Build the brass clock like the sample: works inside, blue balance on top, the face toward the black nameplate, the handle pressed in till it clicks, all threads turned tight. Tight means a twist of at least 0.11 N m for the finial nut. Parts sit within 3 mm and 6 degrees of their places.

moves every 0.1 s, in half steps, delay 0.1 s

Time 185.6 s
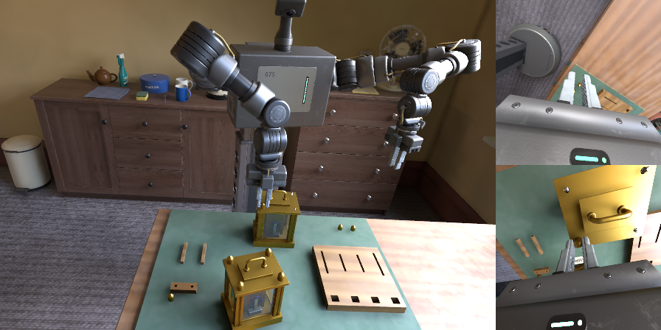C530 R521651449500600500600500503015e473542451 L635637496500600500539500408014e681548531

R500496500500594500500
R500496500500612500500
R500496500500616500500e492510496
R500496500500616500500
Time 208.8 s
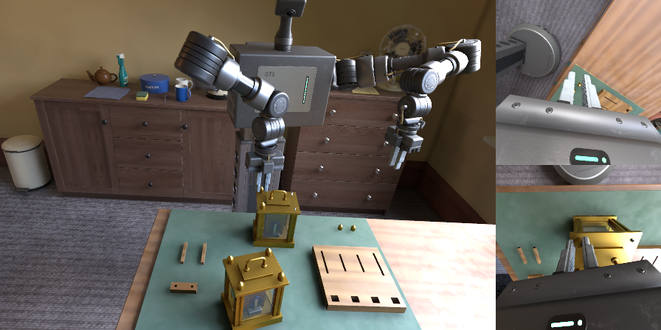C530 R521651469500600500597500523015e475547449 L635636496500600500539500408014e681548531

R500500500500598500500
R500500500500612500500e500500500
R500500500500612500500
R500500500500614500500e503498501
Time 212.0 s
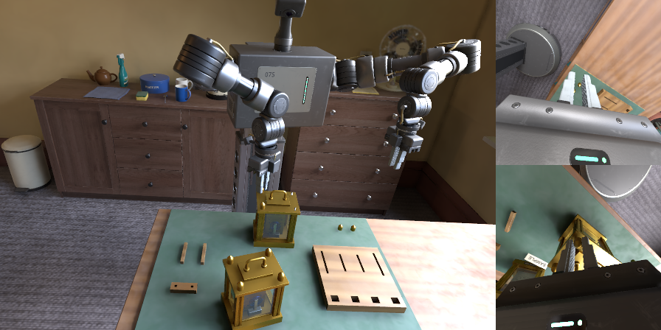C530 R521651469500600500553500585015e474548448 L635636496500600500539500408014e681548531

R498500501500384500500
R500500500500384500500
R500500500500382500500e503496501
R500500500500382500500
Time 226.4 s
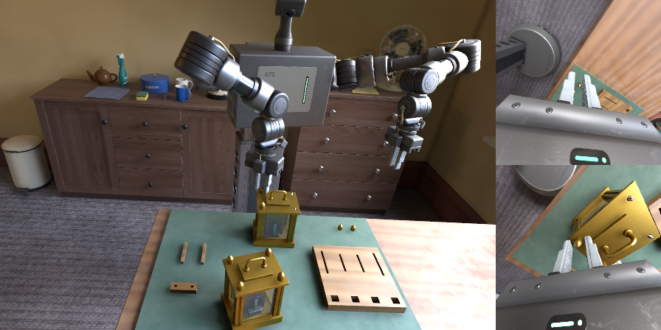C530 R521651469500600500596500472024e475547449 L635637496500600500539500408014e681548531

R500500500500390500476
R500500500500432500500
R500500500
hold
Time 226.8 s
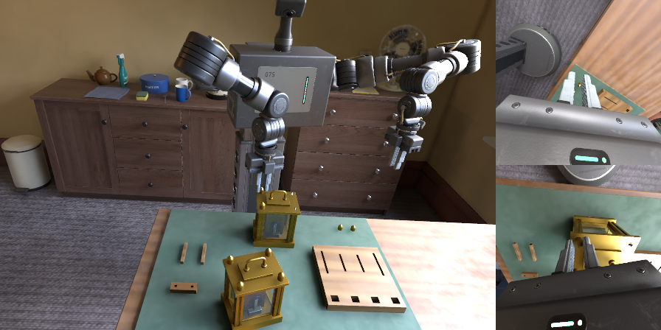C530 R521651469500600500594500534016e475547449 L635637496500600500539500408014e681548531

R500500500500508500500
R500498500500550500500
R500496500500594500500e503494503
R500496500500612500500
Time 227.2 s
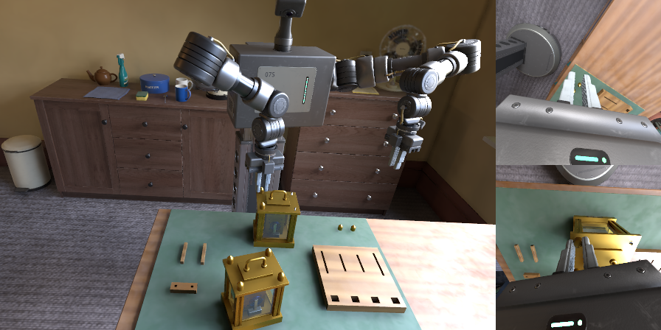C530 R521651469500600500598500520015e474547449 L635637496500600500539500408014e681548531

R500496500500616500500
R500496500500618500500e501496502
R500496500500616500500
R500496500500618500500
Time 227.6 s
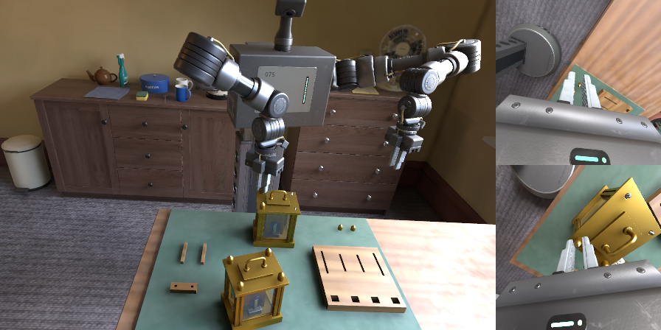C530 R521651469500600500571500430015e475547449 L635636496500600500539500408014e681548531

R500496500500618500500e501496502
R498496501500616500500
R498496501500618500500
R500496500501616502500e500496500
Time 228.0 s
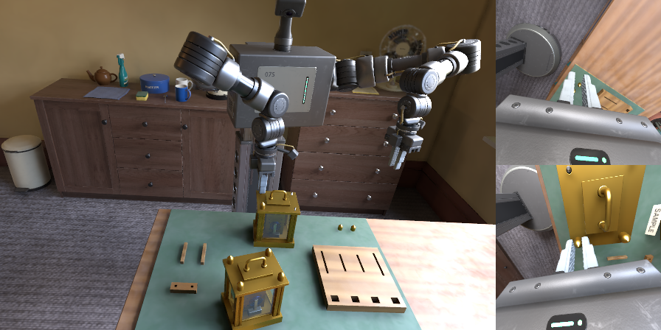C530 R521651469500600500501500400015e475547449 L635637496500600500539500408014e681548531

R500496500500616500500
R500496500500618500500
R500496500500616500500e501496502
R500496500500616500500
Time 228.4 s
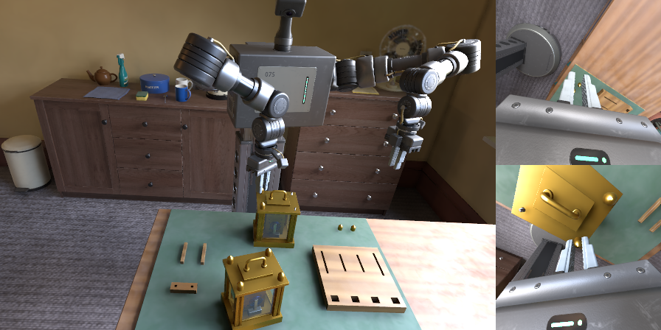C530 R521651469500600500423500437015e474548449 L635636496500600500539500408014e681548531

R500496500500616500500
R500496500500618500500e501498502
R500496500500616500500
R500496500500616500500e499494503
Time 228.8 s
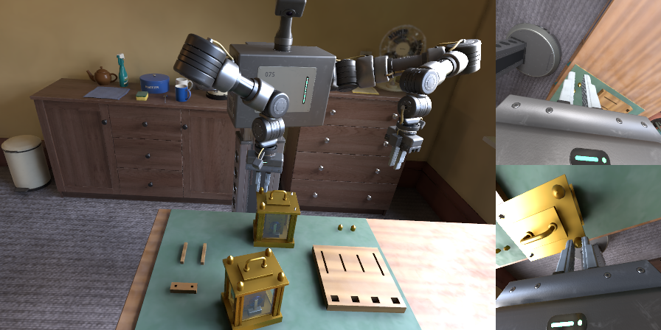C530 R521651469500600500405500530015e474548449 L635636496500600500539500408014e681548531

R500496500500618500500
R500496500500616500500
R500496500500616500500e498494501
R500496500500618500500
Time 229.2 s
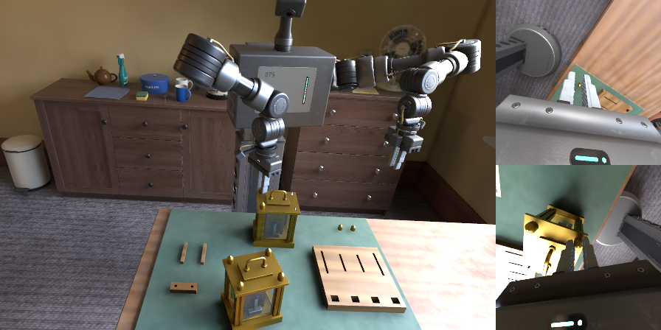C530 R521651469500600500453500588015e474548449 L635637496500600500538500408014e681548531

R500496500500618500500
R500496500500616500500e498496501
R500496500500608500500
R500496500500566500500
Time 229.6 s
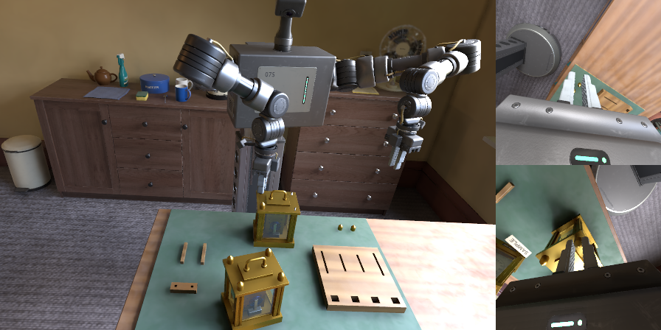C530 R521651469500600500540500592015e474548449 L635637496500600500539500408014e681548531

R500496500500524500500
hold
hold
R500496500500450500510
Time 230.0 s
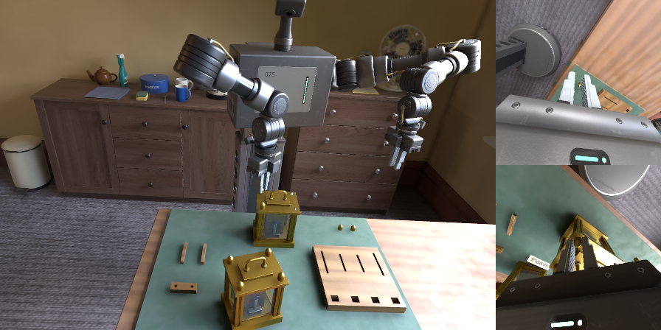C530 R521651469500600500565500576015e474548448 L635637496500600500539500408014e681548531

R500498500500402500509e501496502
R500498500500384500500
R500498500500384500500
R500498500500384500500e501496502
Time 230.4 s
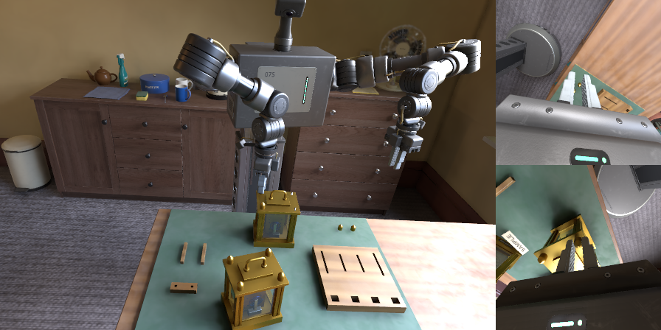C530 R521651469500600500512500599015e474548449 L635637496500600500539500408014e681548531

R500498500500384500500
R498500501500382500500
R498500501500382500500e503498501
R500500500500384500500
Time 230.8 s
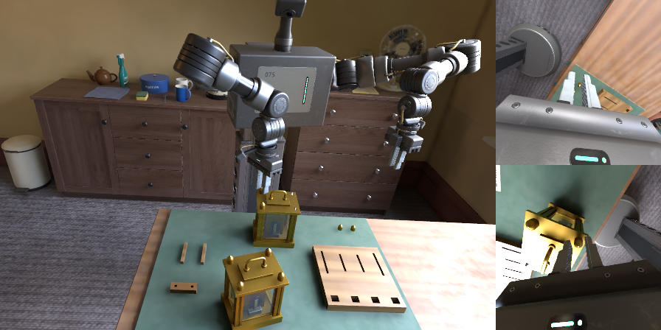C530 R521651469500600500430500572024e474548449 L635637496500600500539500408014e681548531

R500500500500382500500
R500500500500382500500e503498501
R500500500500384500500
R500500500500384500500
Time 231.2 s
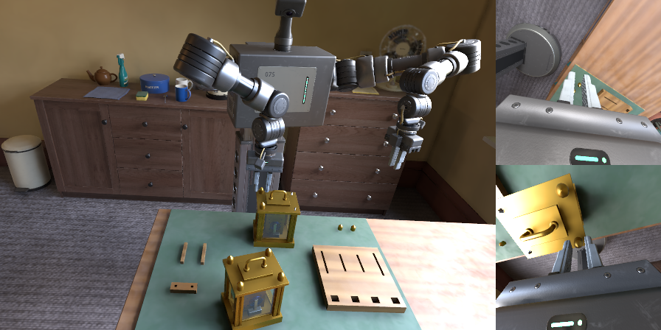C530 R521651469500600500402500480024e475547449 L635637496500600500539500408014e681548531

R498500501500382500500e501496502
R500500500500384500500
R500500500500384500500
R500498500500384500500e500498500
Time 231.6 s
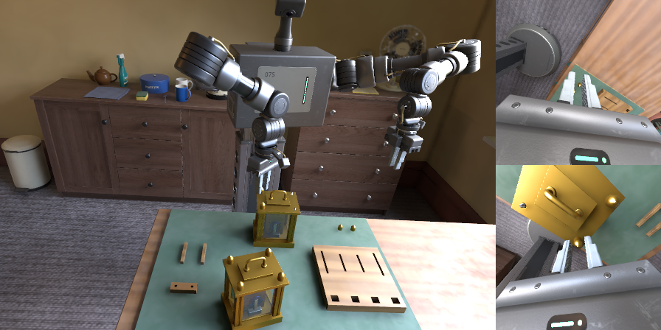C530 R521651469499600500444500417024e475547449 L635637496500600500539500408014e681548531

R500500500502382499500
R500500500502382499500e498496501
R498500501499384498500
R498498501499382498500
